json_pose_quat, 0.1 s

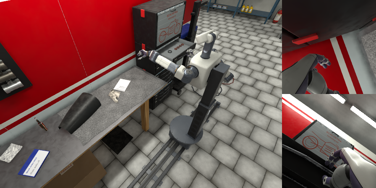R 394 -361 293, 97 12 -22, 22 3 98, 27, tips 15 26 124, 24 68 125, 6 68 125, -10 40 66, -21 39 59. L 799 86 291, 62 66 -43, -73 69 0, 75, tips 15 -2 124, 24 -92 125, 6 -91 125, -10 -40 67, -21 -39 60. Base. Camera -348 1173 1250, 51 -48 -71, -72 -70 -4
{"right": {"position": [0.394, -0.361, 0.293], "rotation": [0.414, 0.516, 0.586, 0.467], "gripper": 0.027, "thumb": [0.015, 0.026, 0.124], "index": [0.024, 0.068, 0.125], "middle": [0.006, 0.068, 0.125], "ring": [-0.010, 0.040, 0.066], "little": [-0.021, 0.039, 0.059]}, "left": {"position": [0.799, 0.086, 0.291], "rotation": [0.492, -0.334, 0.775, 0.212], "gripper": 0.075, "thumb": [0.015, -0.002, 0.124], "index": [0.024, -0.092, 0.125], "middle": [0.006, -0.091, 0.125], "ring": [-0.010, -0.040, 0.067], "little": [-0.021, -0.039, 0.060]}, "base": [0.000, 0.000, 0.000]}

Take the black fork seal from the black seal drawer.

{"right": {"position": [0.369, -0.361, 0.294], "rotation": [0.412, 0.514, 0.589, 0.469], "gripper": 0.060, "thumb": [0.015, 0.008, 0.124], "index": [0.024, 0.086, 0.125], "middle": [0.006, 0.086, 0.125]}, "left": {"gripper": 0.074, "middle": [0.006, -0.092, 0.125]}}
